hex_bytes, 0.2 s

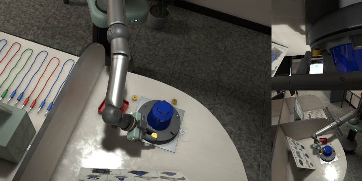R 207 1108 459, 81 57 -9, 11 0 99, 25. Base. Camera 1169, 10 85 52, 99 -12 0

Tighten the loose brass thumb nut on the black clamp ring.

800800800800800800FF9800800800
